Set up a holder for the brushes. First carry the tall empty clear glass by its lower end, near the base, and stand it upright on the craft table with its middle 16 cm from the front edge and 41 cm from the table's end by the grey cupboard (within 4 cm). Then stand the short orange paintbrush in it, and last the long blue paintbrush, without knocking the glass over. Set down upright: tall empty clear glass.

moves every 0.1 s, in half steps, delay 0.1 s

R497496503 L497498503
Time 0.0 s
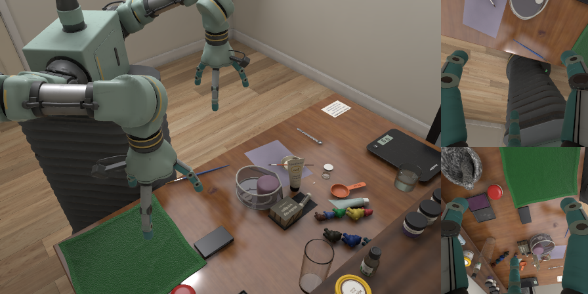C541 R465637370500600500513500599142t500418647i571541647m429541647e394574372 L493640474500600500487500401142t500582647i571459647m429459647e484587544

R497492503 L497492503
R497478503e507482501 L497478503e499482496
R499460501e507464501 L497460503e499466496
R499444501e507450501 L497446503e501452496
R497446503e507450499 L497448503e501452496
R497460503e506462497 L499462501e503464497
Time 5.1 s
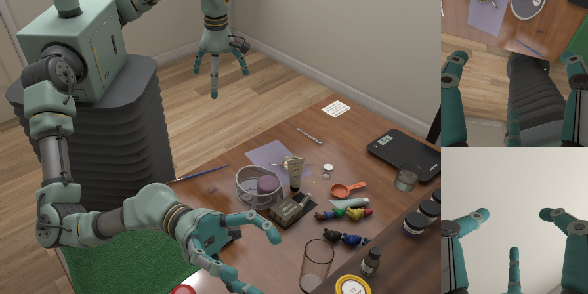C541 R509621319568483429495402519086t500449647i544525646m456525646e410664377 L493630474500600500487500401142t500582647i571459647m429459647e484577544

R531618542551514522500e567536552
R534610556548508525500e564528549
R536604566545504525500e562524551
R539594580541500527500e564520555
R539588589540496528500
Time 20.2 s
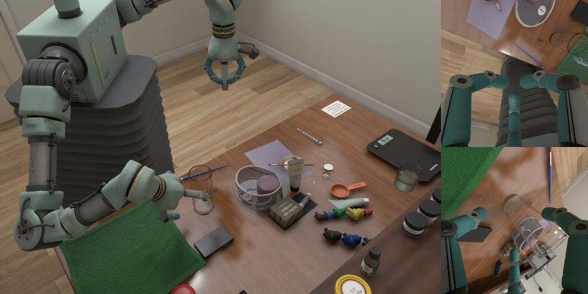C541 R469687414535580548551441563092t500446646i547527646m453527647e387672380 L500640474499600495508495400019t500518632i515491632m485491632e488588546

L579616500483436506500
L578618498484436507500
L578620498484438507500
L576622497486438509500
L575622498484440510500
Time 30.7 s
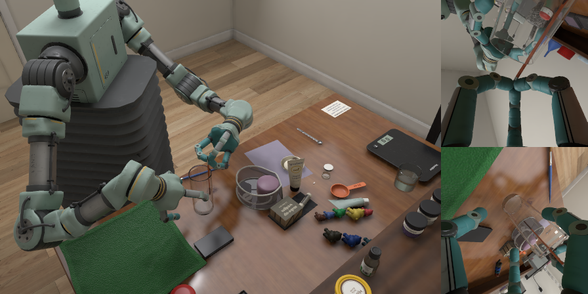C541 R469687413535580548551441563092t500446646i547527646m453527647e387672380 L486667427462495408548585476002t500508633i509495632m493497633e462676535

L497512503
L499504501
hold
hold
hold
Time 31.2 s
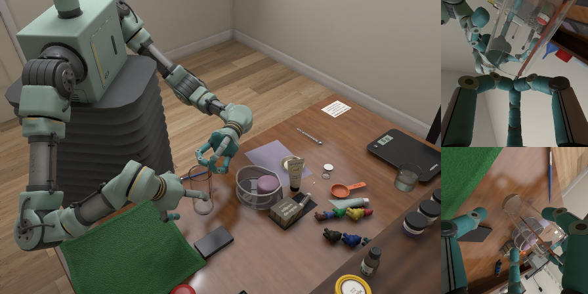C541 R469687413535580548551441563092t500446646i547527646m453527647e387672380 L486669426462495408548585476002t500508633i509495632m493497633e462677534

hold
L497494503t500501498i498501498m500499497
L499492504t500509499i505497499m493495499
L499490504t500514501i510494500m488492500
L500490506t500513501i510494501m489493501
L500486506t500507500
L501480513t500502500
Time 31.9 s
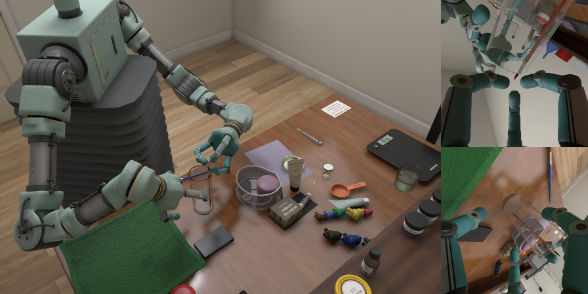C541 R469687413535580548551441563092t500446646i547527646m453527647e387672380 L486668427462495408548585476027t500522633i519490632m482489632e462677535

L506470523
L511456537
L519444552e519490532
L524430566
L529426576
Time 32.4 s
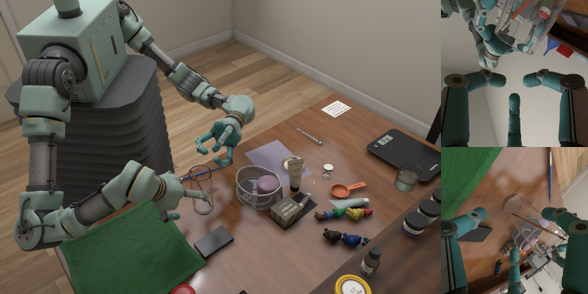C541 R469687413535580548551441563092t500446646i547527646m453527647e387672380 L489659435462495408548585476029t500522633i520489633m481489633e465675541

L526432571
L519448555
L510468532
hold
hold
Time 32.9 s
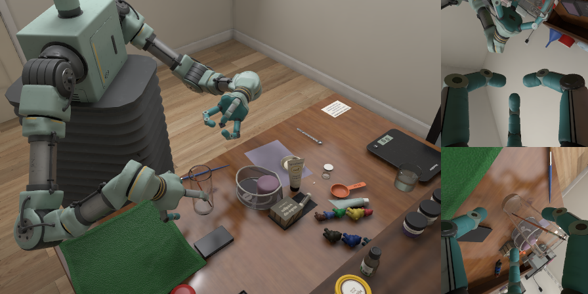C541 R469687413535580548551441563092t500446646i547527646m453527647e386672380 L493649445462495408548585476029t500522633i520489633m480489633e470672549

hold
R496492493494500500500 L492502503504502493500
R491486483492502500500 L484510504511502486500
R484476465483502500500 L472520509524502473500
R480470449477504500500e489460469 L462530510534502463500
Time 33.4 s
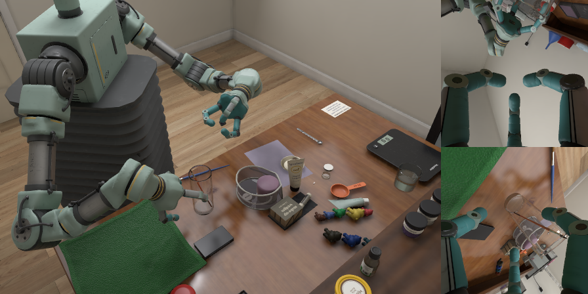C541 R468686411535582545551443565092t500446646i547527646m453527647e386669378 L491651445461503408553582480029t500522633i520489633m480489633e471671551

R474466429469506500500e483450463 L451540513545506452500
R468464418465508502500e476448465 L443550512552510445500
R470470417465506502500 L439556513556514440500
R473476425467506502500 L438560512556516440500
R480486444475504500500 L436564513559520443500
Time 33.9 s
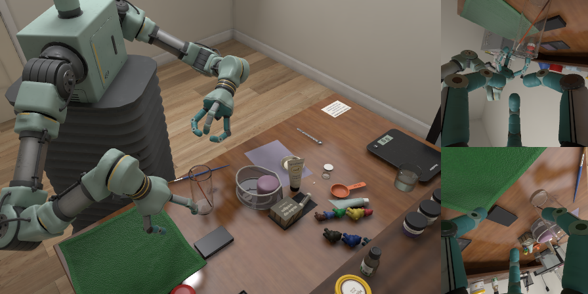C541 R463680393536591522554460574092t500446646i547527646m453527647e380659371 L480664448466551421581558502029t500522633i520489633m480489633e480658558

R483490460482504502500 L438568512561524445500
R490494479 L436570510561528447500
R494496492 L436572510563530450500
L435574509563532453500
L436576510565532457500
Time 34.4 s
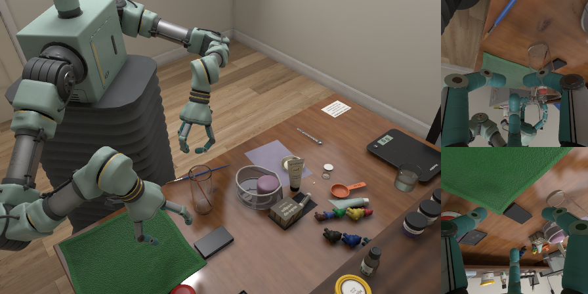C541 R461679388536592514556467576092t500446646i547527646m453527647e378656369 L467681451482589459598521502029t500522633i520489633m480489633e488638544

L442572510559530463500
R497496503499500499500 L449564509554528469500
L462548507542522477500
L472534506530516484500
L484516504516508493500
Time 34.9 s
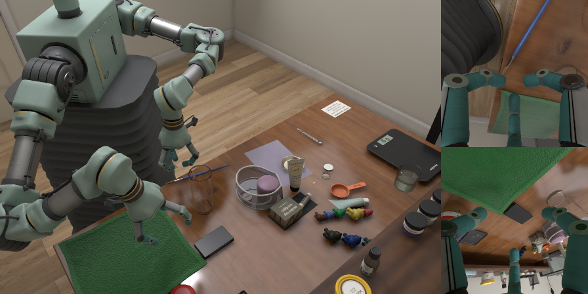C541 R461679388536592514556467576092t500446646i547527646m453527647e378656369 L457695453499600498599500486029t500522633i520489633m480489633e483627520

hold
hold
hold
R499498501
hold
hold
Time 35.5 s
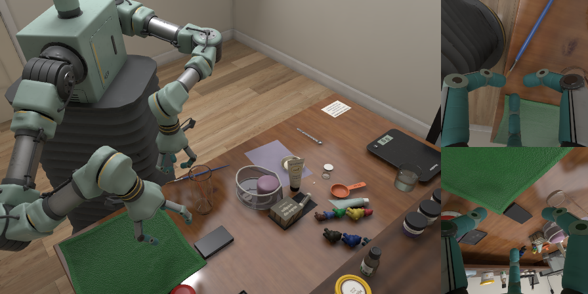C541 R461679388536592514556467576092t500446646i547527646m453527647e378656369 L457696453500600500599500485029t500522633i520489633m480489633e483627518

L497506503
L497518503
L497536503500498500500
L497550500
L497560500501498499500
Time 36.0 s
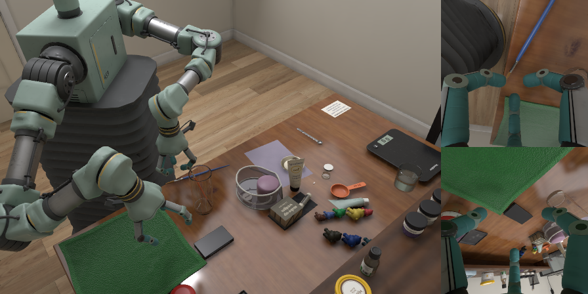C541 R461679388536592514556467576092t500446646i547527646m453527647e378656369 L457700453500600500599500486029t500522633i520489633m480489633e482630518

L496564499500498497500e484552496
L497554500
L496542501
L499524501
L499514501
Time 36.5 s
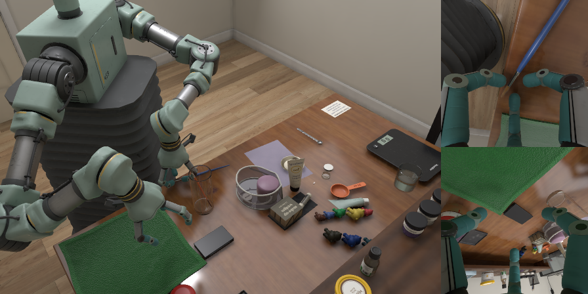C541 R461679388536592514556467576092t500446646i547527646m453527647e378656369 L457712453501600500599499487029t500522633i520489633m480489633e479639518

L499506501
hold
hold
hold
L499496504500498503500t500494500i496502500m504502500
hold
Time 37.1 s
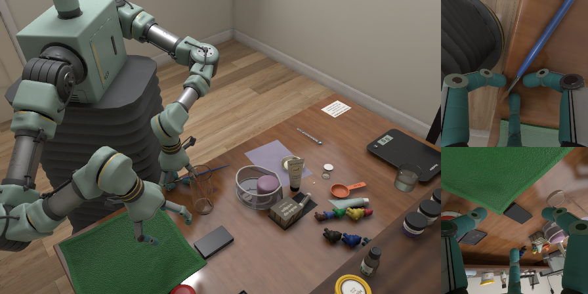C541 R461679388536592514556467576092t500446646i547527646m453527647e378656369 L457713453501600500599499487027t500521633i519489633m481489633e479640518

Lt500494500i496502500m504502500
Lt500496500i496502500m504503500
Lt500497500i496502500m504503500
Lt500496500i496502500m504503500
Lt500496500i496503500m504502500
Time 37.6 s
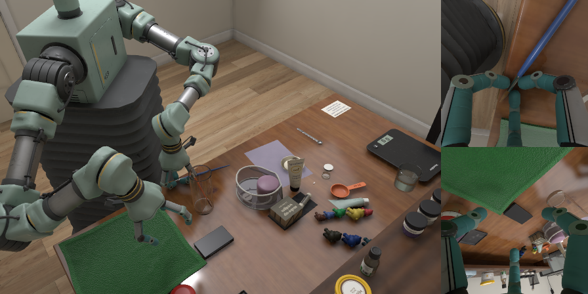C541 R461679388536592514556467576092t500446646i547527646m453527647e378656369 L457713453499600500599501488013t500514633i513492633m487493633e479640518

Lt500496500i496503500m505502500
Lt500495500i498501500m505502500
Lt500500499i500500499m505502500
Lm505503499
Lm505503499
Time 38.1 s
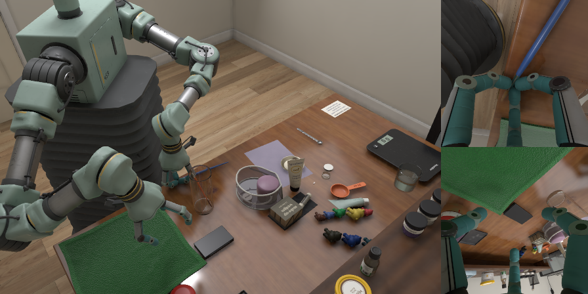C541 R461679388536592514556467576092t500446646i547527646m453527647e378656369 L457713453499600500599501488006t500511632i512493633m492496633e479640518

L499494501t500496499i496502498m503501498
L499492501t500494498i493503496m504501496
L499482501t500495498m503501496
L499474501i494503497
L500456503
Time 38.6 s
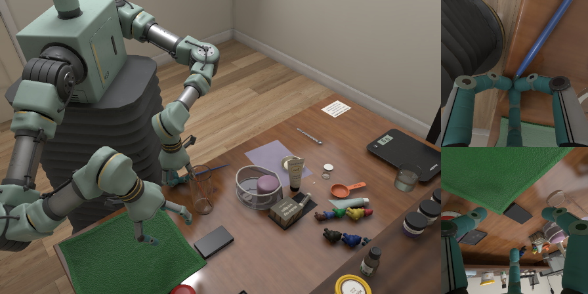C541 R461679388536592514556467576092t500446646i547527646m453527647e378656369 L457710453500600500599500487003t500509632i511493632m493497632e480638518

L500444503
L500432503
L499430501
L499440501
L497456503
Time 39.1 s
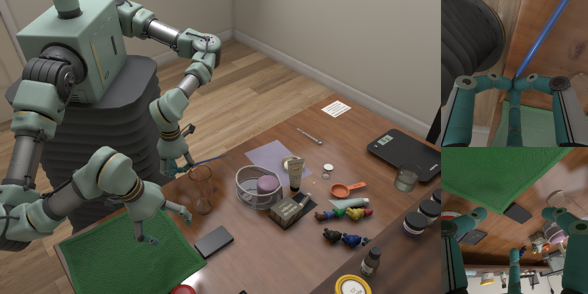C541 R461679388536592514556467576092t500446646i547527646m453527647e378656369 L457697453500600500599500488004t500509632i511493632m493497632e482630518

L497476503
L497488503
hold
hold
hold
L500484500497498503500
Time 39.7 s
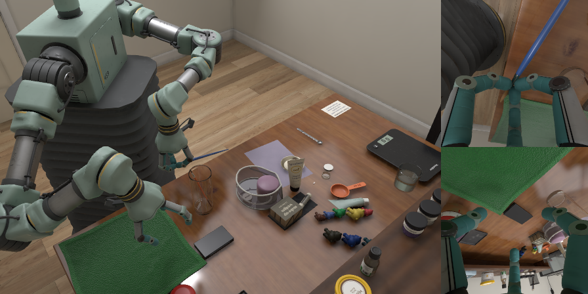C541 R461679388536592514556467576092t500446646i547527646m453527647e378656369 L457696453499600500599501488004t500509632i511493632m493497632e482628518

L504468499492496506500
L507438496485494513500
L511416494477492517500
L516390490473488524500
L518374487466486528500
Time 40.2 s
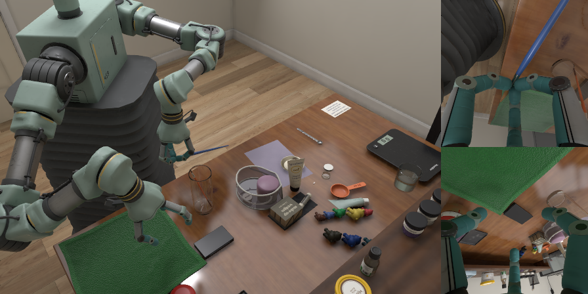C541 R461679388536592514556467576092t500446646i547527646m453527647e378656369 L459680451488598486599511493004t500509632i511493632m493497632e486625525

L521364482463484534500
L524362481461484537500
L528364477459482541500
L530368476458482545500
L532374470456482550500e497542520
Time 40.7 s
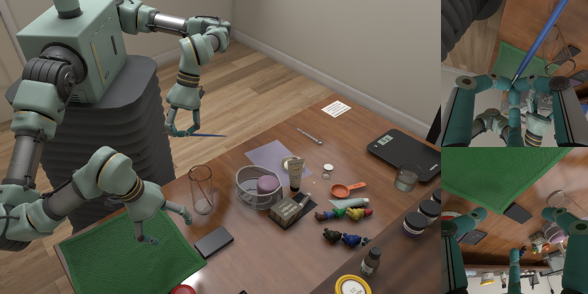C541 R461679388536592514556467576092t500446646i547527646m453527647e378656369 L464651445465583456592538498004t500509632i511493632m493497632e489625536

L537380466455484554500
L541394462452484557500
L544406459452484560500
L545424455452486562500
L546438450455488562500
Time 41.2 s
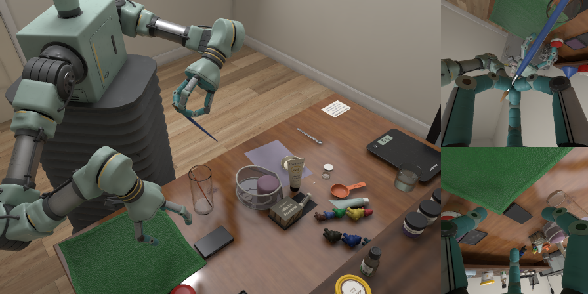C541 R461679388536592514556467576092t500446646i547527646m453527647e378656370 L472630436446547430572569490004t500509632i511493632m493497632e486638536

L545458452458492560500
L538470456463494551500
L530482467472496540500
L520488477479496527500
L510494490487498516500
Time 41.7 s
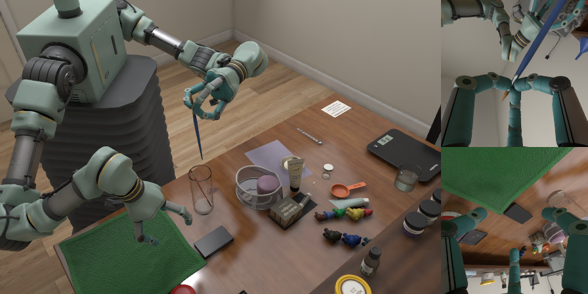C541 R461679388536592514556467576092t500446646i547527646m453527647e378656370 L480623427439507421544585473004t500509632i511493632m493497632e479648526

hold
hold
L497498503
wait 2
L496500501500498497500
L496506501500498494500
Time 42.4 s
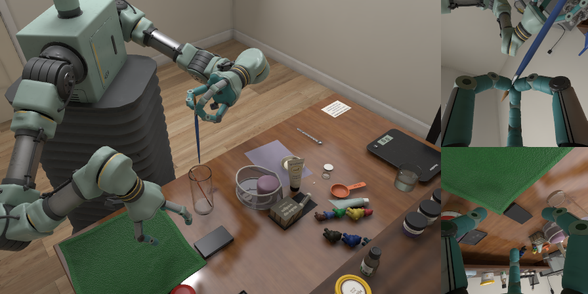C541 R461679388536592514556467576092t500446646i547527646m453527647e378656370 L481623426439503421542586471004t500509632i511493632m493497632e478649525

L494522503
L496536504500500494500
L497556506500500494500
L499568504499500493500
L499582504
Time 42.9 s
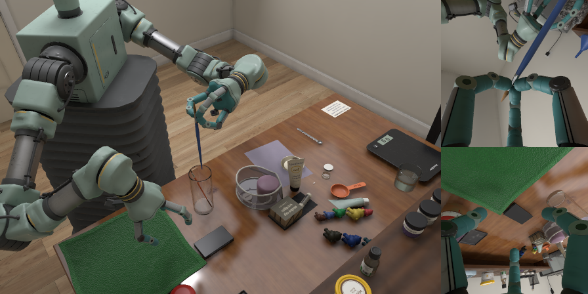C541 R461679388536592514556467576092t500446646i547527646m453527647e378656370 L480632426440505420546584471004t500509632i511493632m493497632e477653527

L499588504500500497500e479538502
L499590504
L499586504
L499580504
L499570504
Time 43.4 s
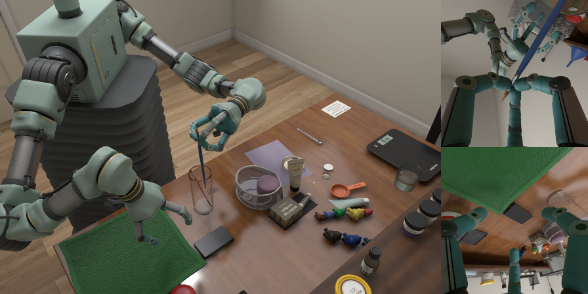C541 R461679388536592514556467576092t500446646i547527646m453527647e378656369 L481651427440506420547583471004t500509632i511493632m493497632e473661528

L497560503
L497548503
L497538503
L497526503
L497516503
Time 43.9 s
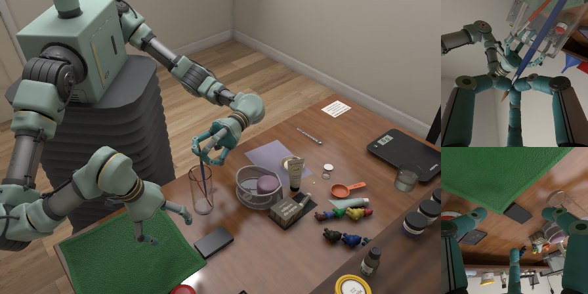C541 R461679388536592514556467576092t500446646i547527646m453527647e378656369 L481663427440506420547584471004t500509632i511493632m493497632e471664528

L497508503
hold
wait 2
Lm504501497
L500494503t500503500i500501499m498498499
L500492503t500514502i510495500m487492501
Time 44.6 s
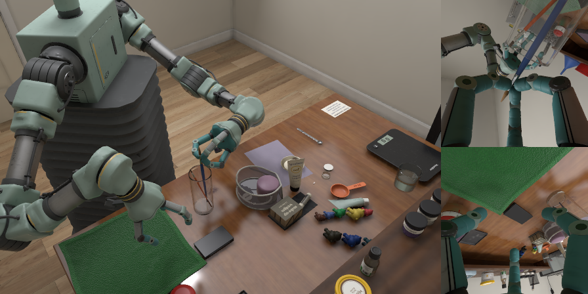C541 R461679388536592514556467576092t500446646i547527646m453527647e378656369 L481664427440506420547583471004t500509632i511493632m493497632e471664528

L499490504t500520500i516491500m481488501
L499490504t500520500i515491501m482489501
L500486506t500512499
L504480513
L511468520i502499500
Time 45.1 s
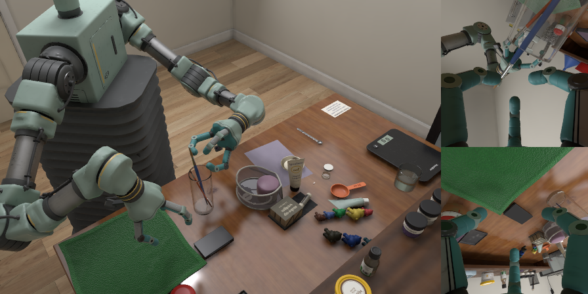C541 R461679388536592514556467576092t500446646i547527646m453527647e378656369 L481662427440506420547583471047t500532633i527484633m473485633e471664528

L520456534
L530444544
L540432559
L546424565
L541432561
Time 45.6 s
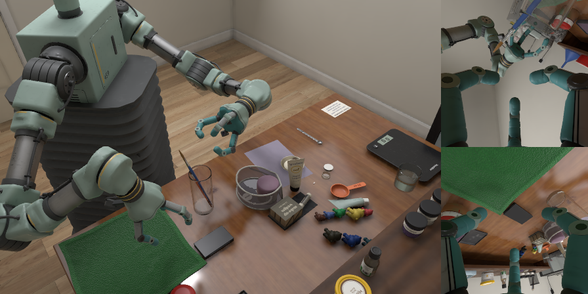C541 R461679388536592514556467576092t500446646i547527646m453527647e378656369 L488650437440506420547583471048t500532633i528484633m472484633e477659535

L531446548
L517468528
hold
hold
hold
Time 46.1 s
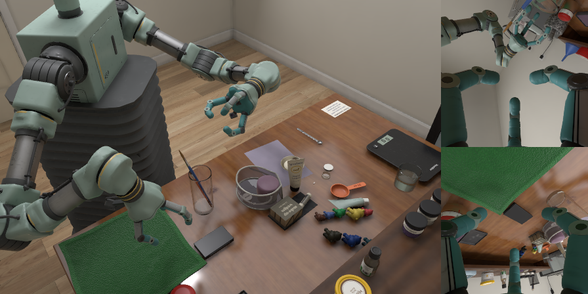C541 R461679388536592514556467576092t500446646i547527646m453527647e378656370 L493644443440506420547583471048t500532633i528484633m472484633e480655539

hold
hold
hold
hold
hold
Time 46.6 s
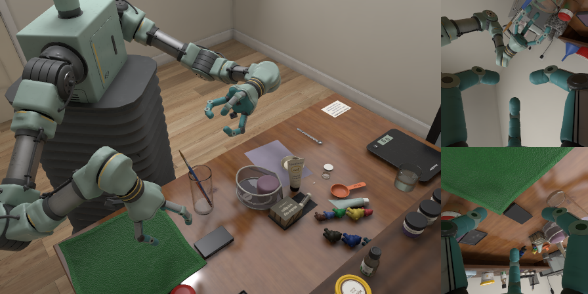C541 R461679388536592514556467576092t500446646i547527646m453527647e378656370 L493644443440506420547583471048t500532633i528484633m472484633e480655539

hold
hold
hold
hold
hold
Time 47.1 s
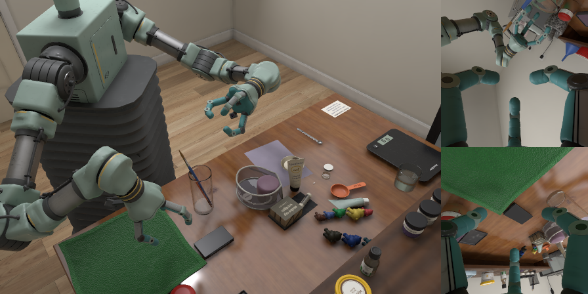C541 R461679388536592514556467576092t500446646i547527646m453527647e378656370 L493644443440506420547583471048t500532633i528484633m472484633e480655539

done
